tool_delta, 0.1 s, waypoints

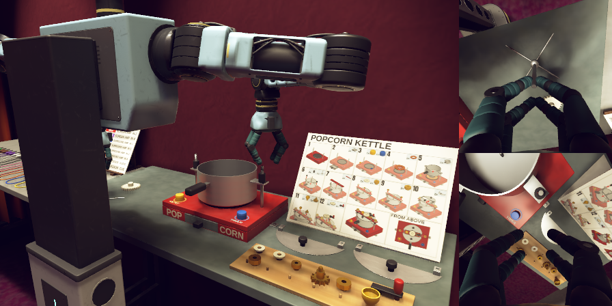R 100 249 912, 0 100 0, 99 0 17, 34, tips 19 -25 131, 19 25 131, -19 25 131, -19 -25 131. L -478 350 1189, 0 100 0, -64 0 77, 2, tips 18 7 131, 19 -11 131, -19 -5 130, -19 5 130. Base. Camera 1301, 0 25 97, 100 1 0

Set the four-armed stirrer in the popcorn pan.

R500500499500501500501t500500500i500500500m500499500r500500500 L483485465500500500498t500487493i500522489m500515491r500485491 B500500500
